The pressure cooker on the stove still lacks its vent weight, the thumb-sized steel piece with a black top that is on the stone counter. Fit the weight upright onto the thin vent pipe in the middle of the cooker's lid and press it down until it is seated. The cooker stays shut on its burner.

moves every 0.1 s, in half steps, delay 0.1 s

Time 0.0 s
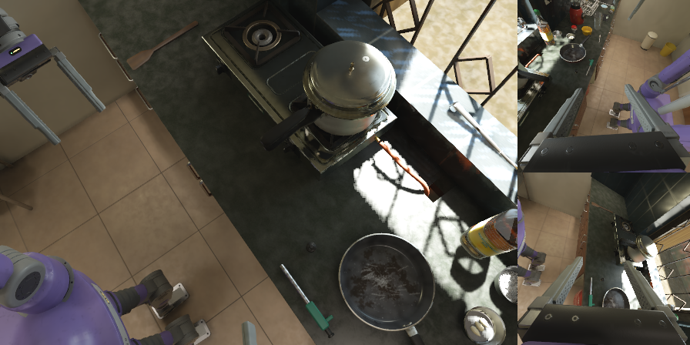C569 R478637239483558579579459546080e390625203 L414630321552564444442478421080e344625269

hold
L508512497501498498500
L521530493500496496500
L538548486501494494500
L552566481502490492500
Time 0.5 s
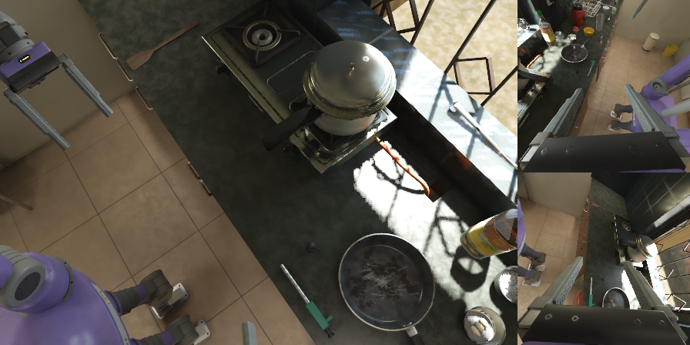C569 R478637239483558579579459546080e390625203 L418635320555563445443479420080e343624267

L560578478501488489500
L563584478501486489500
L564586478503486490500
L564586478504488488500
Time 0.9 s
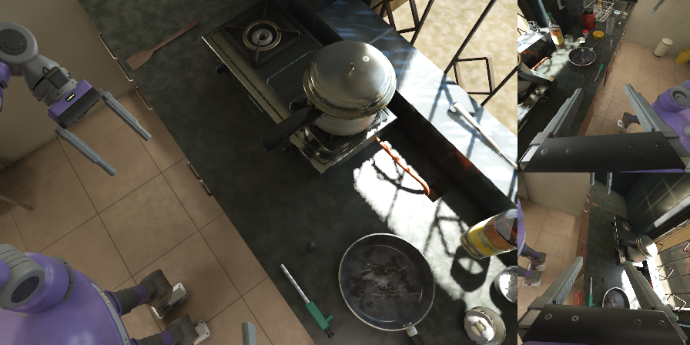C569 R478637239483558579579459546080e390625203 L431652315564559450449484415080e337625259

L564586478504488488500
L564584478502486487500
L564584478502486487500
L564586478504486488500
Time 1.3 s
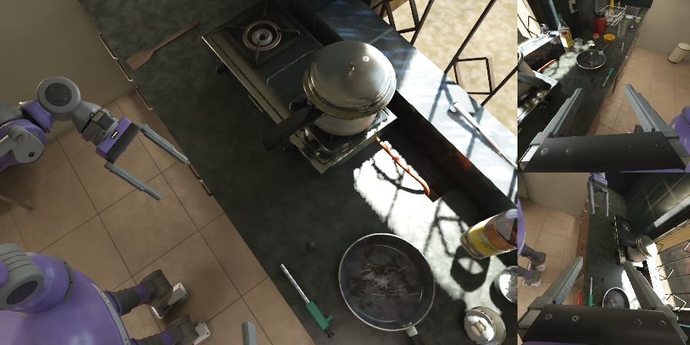C569 R478637239483558579579459546080e390625203 L445671310574553458456489411080e332625257

L564586478504486488500
L566584479502484487500
L565584481502484487500
L567584482503484486500
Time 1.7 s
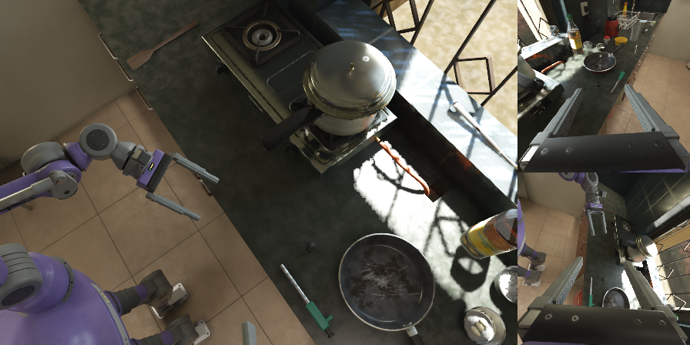C569 R478637239484558579579459546080e390625203 L460690305582546467465494406080e333624262

L566584484502484487500
L566586484503486490500
L567586482504490493500
L565586481
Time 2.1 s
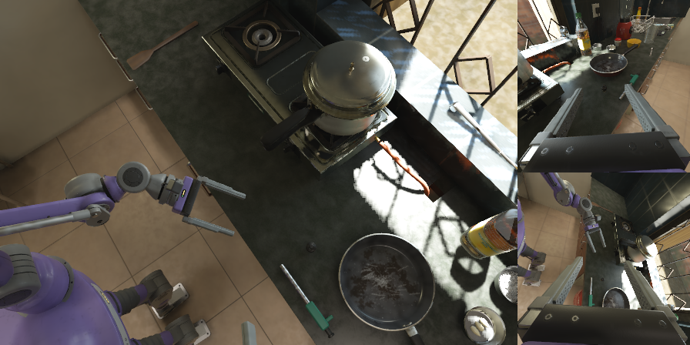C569 R478637239484558579579459546080e390625203 L474709301589538477475499403080e346625273

L564586483500498500500
L564586483500498500500
L564586483
L566586484501498498500
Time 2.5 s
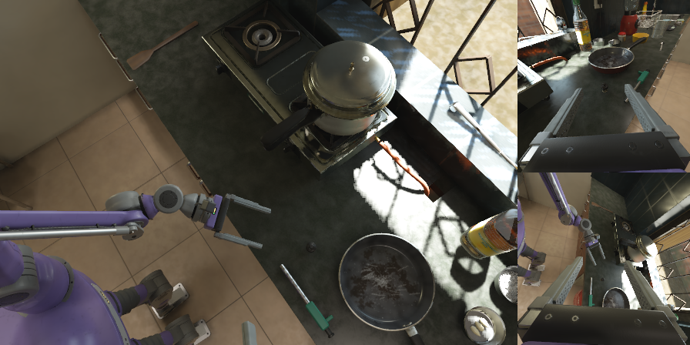C569 R478637239484558579579459546080e390625203 L489728296590537478477499403080e368632283

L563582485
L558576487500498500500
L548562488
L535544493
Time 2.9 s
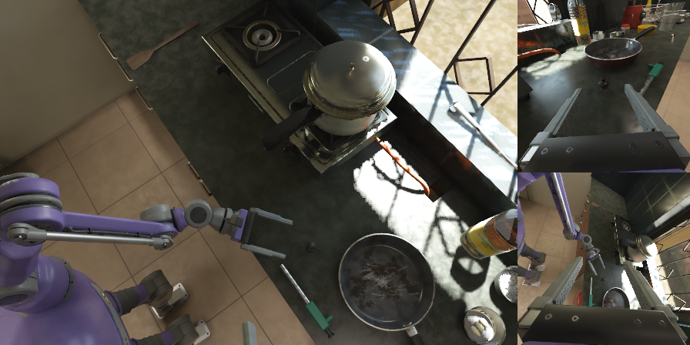C569 R478637239484558579579459546080e390625203 L502745293591536480479499402080e388646288

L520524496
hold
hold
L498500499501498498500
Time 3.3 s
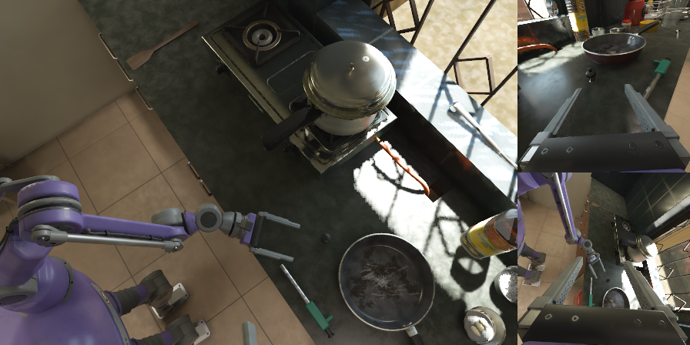C569 R478637239483558579579459546080e390625203 L506750292591536480478499402080e394652289

hold
L504500502500500500495
L521500506
L538502510500500500490
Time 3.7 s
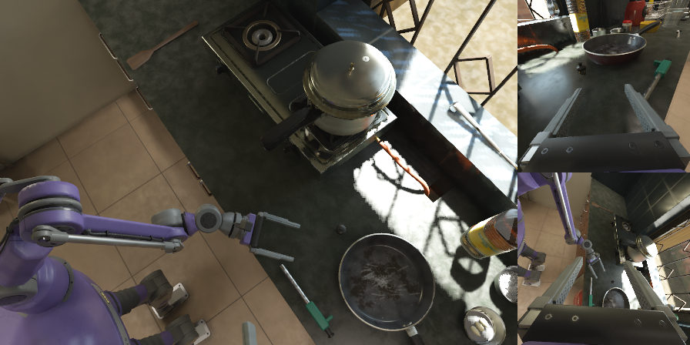C569 R478637239483558579579459546080e390625203 L507750293591536480479500402075e395652289

L551502514
L559504516500500500496
L559504516
L558504513500500500495
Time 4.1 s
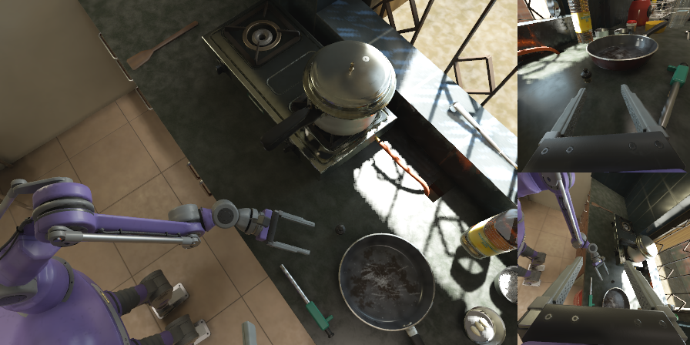C569 R478637239483558579579459546080e390625203 L519750296591536480479500402066e398656290

L555508510
L549514504500500500495
L540516500
L528514498
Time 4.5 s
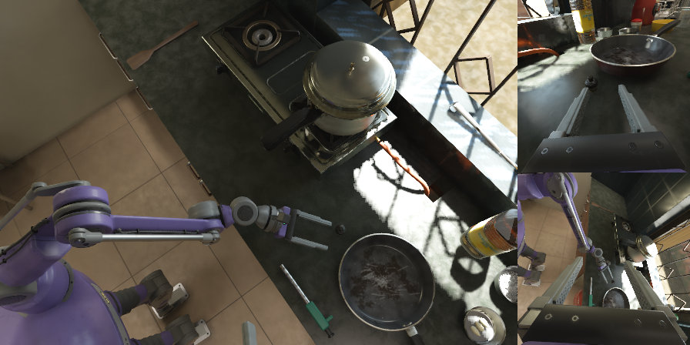C569 R478637239483558579579459546080e390625203 L530753298591536480479500402056e403663290

L514508498
hold
hold
L498500504
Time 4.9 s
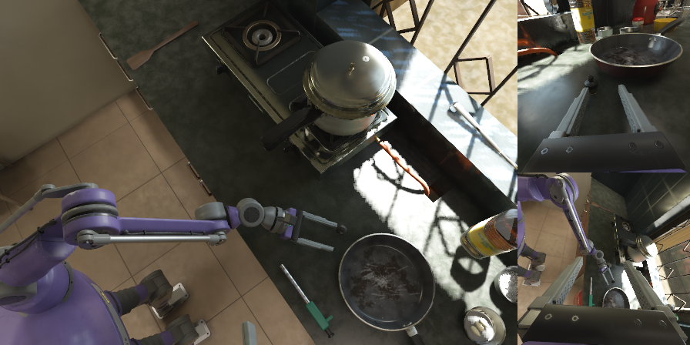C569 R478637239483558579579459546080e390625203 L533754297591536480479500402056e405666290

L498500513
L501500521
L511500523
L521500521500500500490
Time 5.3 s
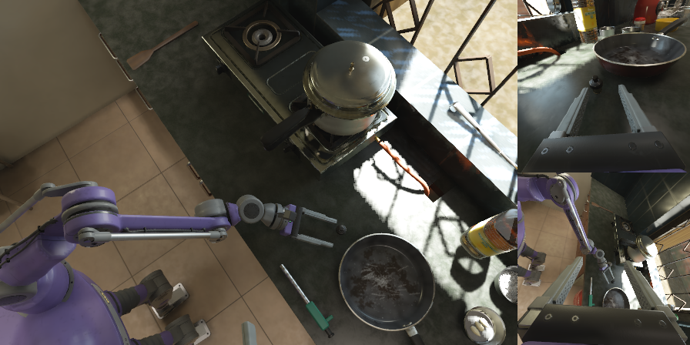C569 R478637239483558579579459546080e390625203 L533754300591536480479500402056e405666291

L530500511
L536500500
L530500495
L519500494
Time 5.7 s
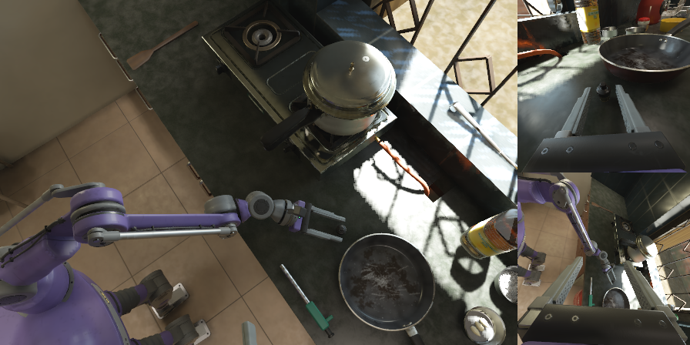C569 R478637239483558579579459546080e390625203 L540754302591536480479500402046e407670292

L508500497
L503500499
hold
L500500500
L500500500500500500460
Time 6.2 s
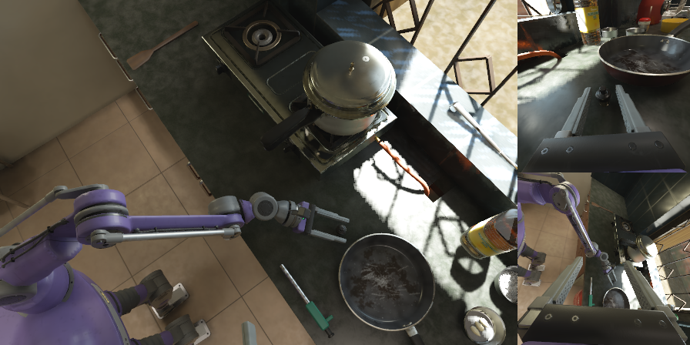C569 R478637239483558579579459546080e390625203 L542754301591536480479500402046e408671291

L500500500500500500460
L500500500500500500460
L500500500500500500467
hold
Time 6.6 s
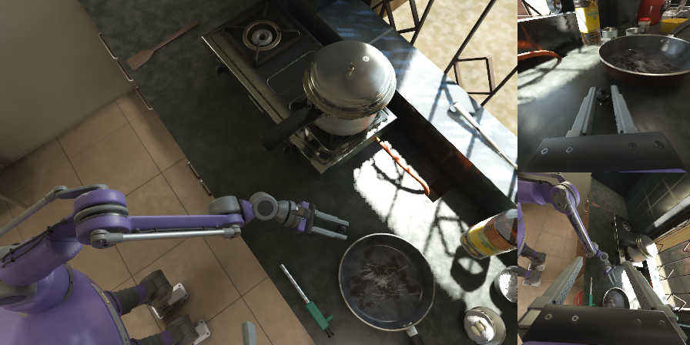C569 R478637239483558579579459546080e390625203 L542754302591536480479500402027e408671291

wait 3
R500494500 L501492503
R502478501e499480502 L503476504e505476503
R502460501501500498500e498460504 L504458504501500498500e513454506
R503454504e496448507 L507450504e519440507
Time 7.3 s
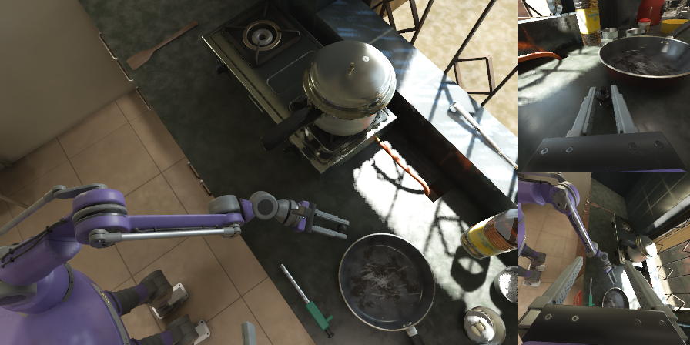C569 R478635239484558580578459546080e390624203 L542752302591536480479500402027e408670292

R504464504e495452506 L505464503e522444509
R500476500e496462507 L496478498e522456509
R496492496499500502500 L490498493499500502500
L490508493
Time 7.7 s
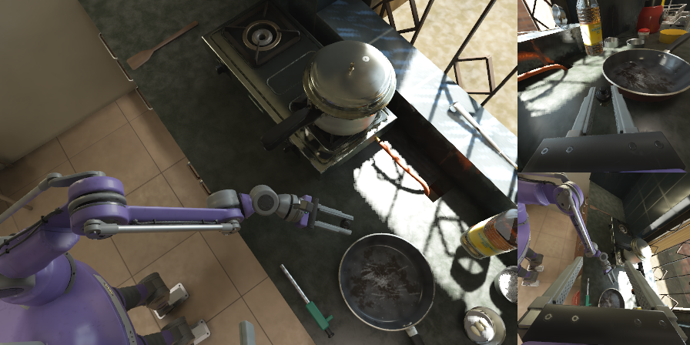C569 R478626240484558580578458546080e389613204 L543742303592535481479500402027e413657293

R496502496
L498490499
hold
L504500504
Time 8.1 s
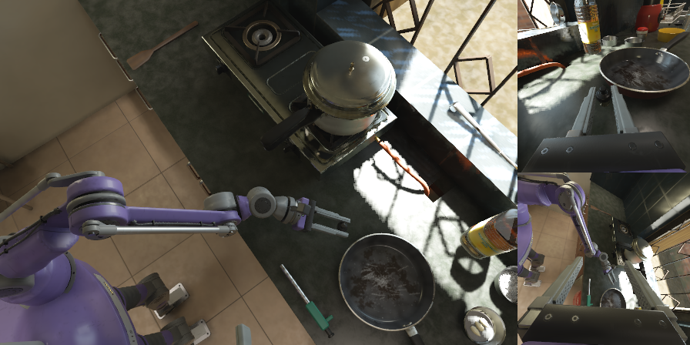C569 R477626239484558580579459546080e389613204 L541743301591536480479500402027e413657293

L499482502
L493456501
L484434505500498500500
L480420513500494500500
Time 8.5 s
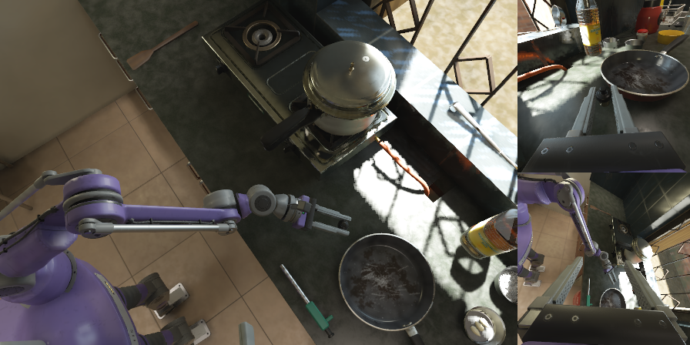C569 R478626239483558580579459546080e389613204 L541739302591536480479500402027e411654293

L476408517500490500500
L471402517500488500500
L469400518501486498500
L468398520501488498500
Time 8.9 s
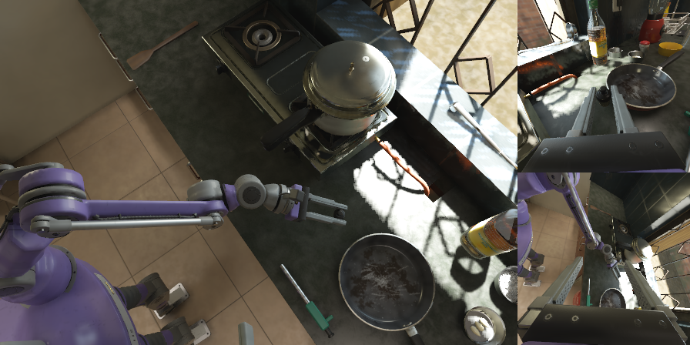C569 R478626239483558580579459546080e389613204 L536720305592536486486500401027e400639290

L472398524500488500500
L477402533498488499500
L481408547499486497500
L488412559501486498500
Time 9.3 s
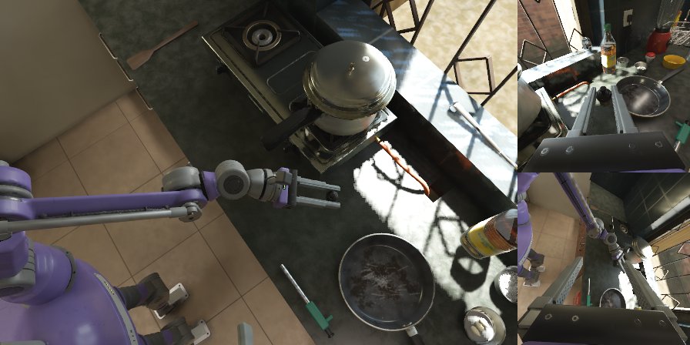C569 R478626239483558580579459546080e389613204 L529698311593537495495500400027e386627287

L497422572501484498500
L505434585501484498500
L512444593500484500500
L518452598500482500500
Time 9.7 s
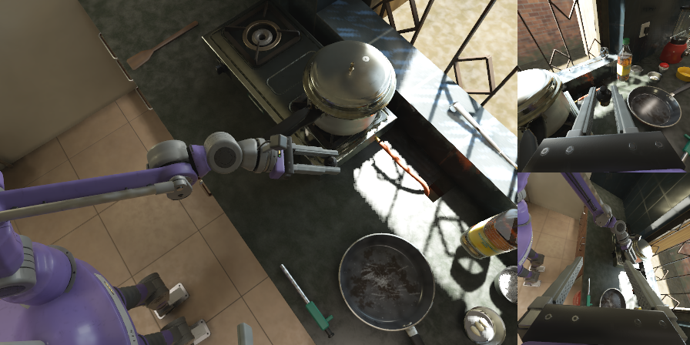C569 R478626239484558580579459546080e389613204 L528680326593536506506500400027e379623287

L522462600501482498500
L523470601501484498500
L526474605501486498500
L529478604501486498500
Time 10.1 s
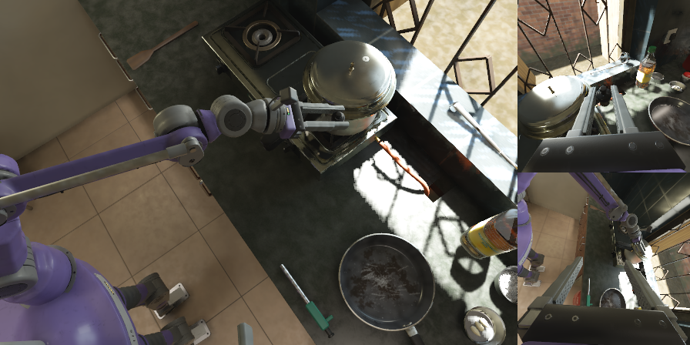C569 R478626239484558580579459546080e389613204 L532672348592536517519500402027e384627292

L529484604500486500500
L530486602500486500500
L529486595501486498500
L524488586501488498500
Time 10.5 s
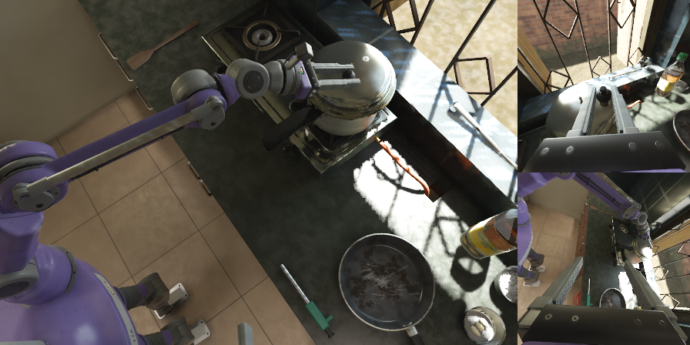C569 R478626239484558580579459546080e389613204 L539668371589537527529500404027e394638302

L519490565501490498500
L513492546
L506496523500496500500
L503498508500498500500
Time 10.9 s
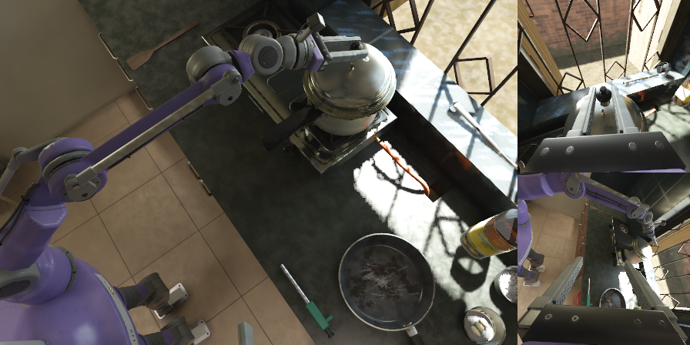C569 R478626239484558580579459546080e389613204 L543666386587536533535500406027e402652309

hold
L499500497
hold
hold
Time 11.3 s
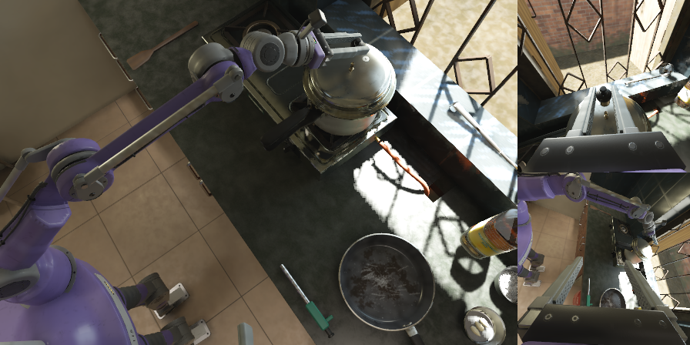C569 R478626239484558580579459546080e389613204 L544665387587536534536500407027e403654310

L500512500
L501524503
L501530503
L499530502500498500500
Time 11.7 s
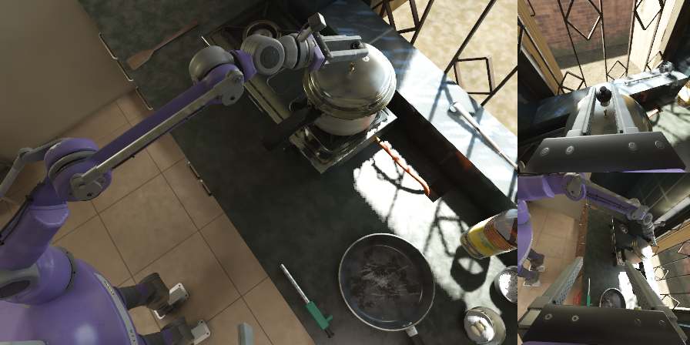C569 R478626239484558580579459546080e389613204 L544668387587536534536500407027e402653310

L499528502
L500524500
L502516501
L504510502
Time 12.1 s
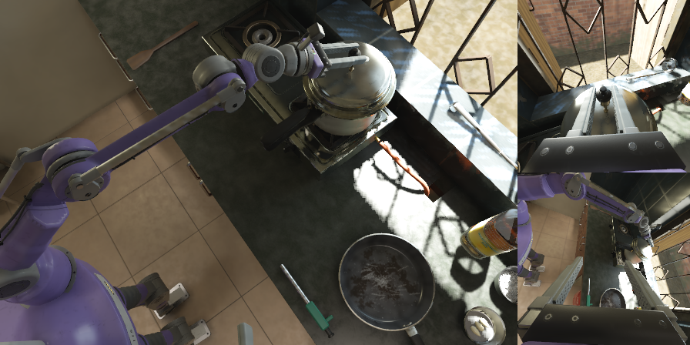C569 R478626239484558580579459546080e389613204 L544674388587536535537500407027e402652310

L504508502
hold
L503502499
hold
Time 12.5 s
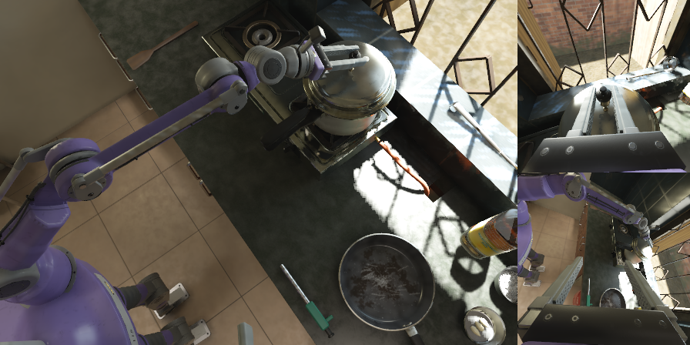C569 R478626239484558580579459546080e389613204 L544676388587536534537500407027e403653310

L502502501
L500502500
hold
hold
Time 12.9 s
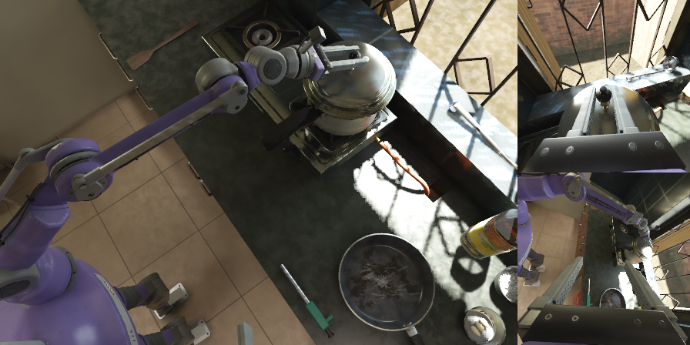C569 R478626239484558580579459546080e389613204 L544676388587536534537500407027e403654310

L500500500
hold
L500502500
L500506500
L500512500
L500514500
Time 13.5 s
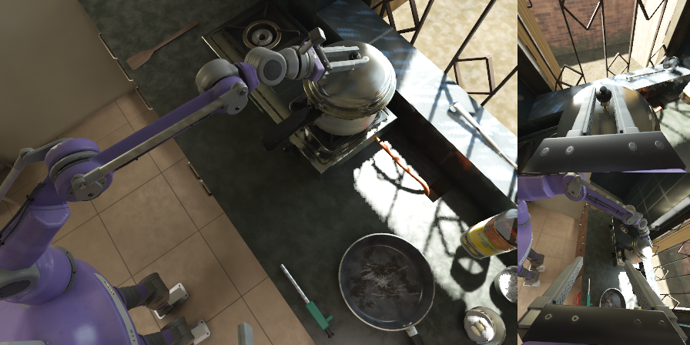C569 R478626239484558580579459546080e389613204 L544677388587536534537500407027e403653310

L500512500
L500510500
L500512500
L502516501
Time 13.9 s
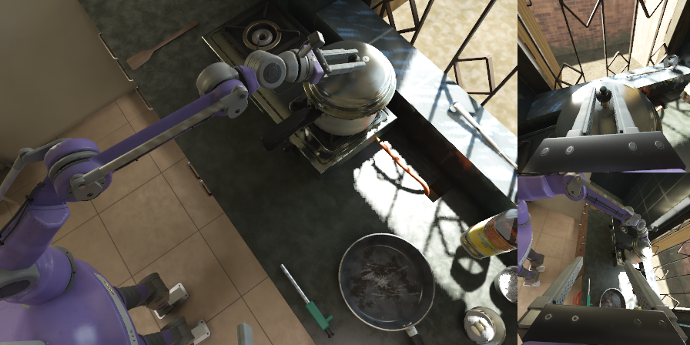C569 R478626239484558580579459546080e389613204 L544679388587535535537500407027e403653310

L502518501
hold
hold
hold
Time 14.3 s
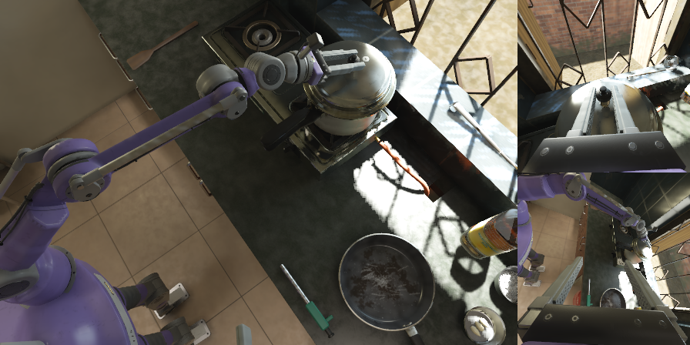C569 R477626239484558580579459546080e389613204 L544679388587534535537500407027e403653310

L502510501
L502506501
L502504501
L502502501
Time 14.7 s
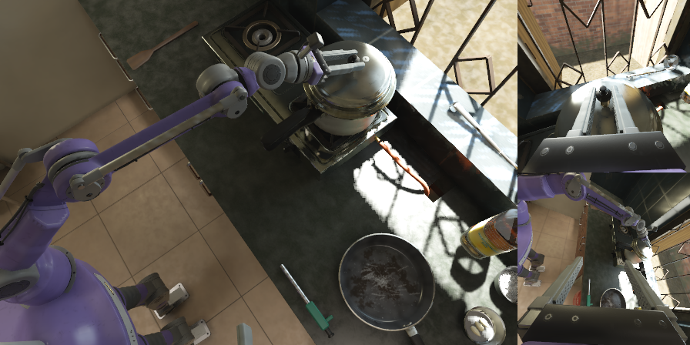C569 R478626239484558580579459546080e389613204 L544680388587535535537500407027e402653310

hold
L502500501
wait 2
L502500501500500500525
hold
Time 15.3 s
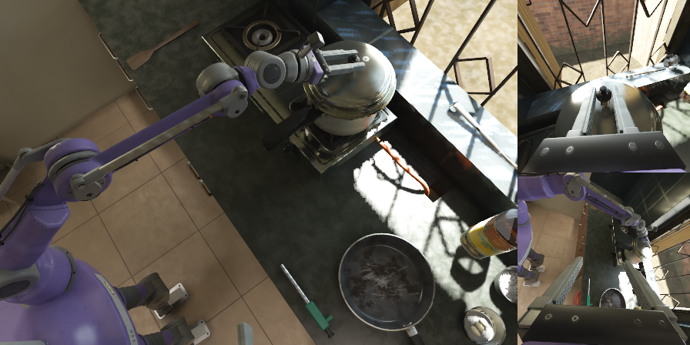C569 R478626239484558580579459546080e389613204 L544680388587536534537500407027e402653310

hold
hold
hold
hold
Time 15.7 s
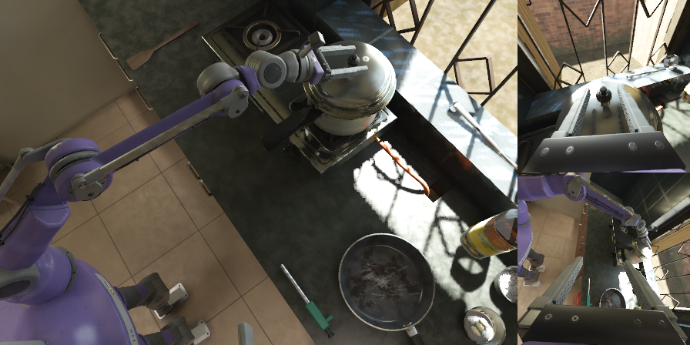C569 R478626239484558580579459546080e389613204 L544680388587536535537500407052e403653310

L489496495500500500528
L470488488
L451482482
L436478475
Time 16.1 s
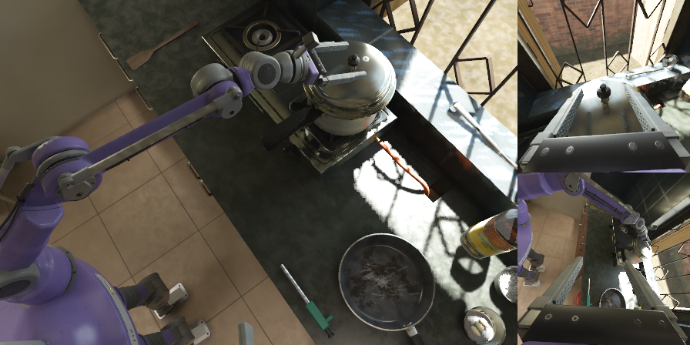C569 R478626239484558580579459546080e389613204 L540678386587535535537500407080e400649308

L427474472
L418474468
L413476468
L416476467
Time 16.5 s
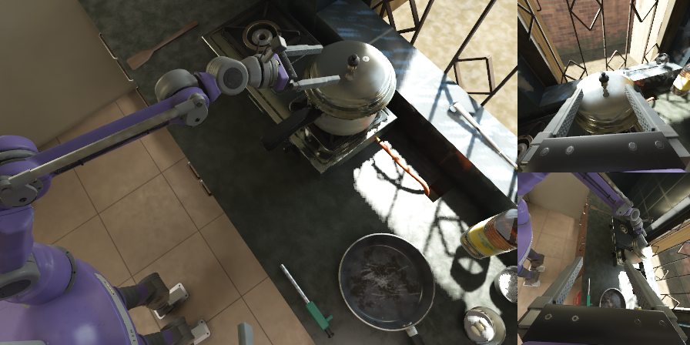C569 R478626239483558580579459546080e389613204 L523672380587535535537500407080e387633301

L429480471
L449486481
L470494489
hold
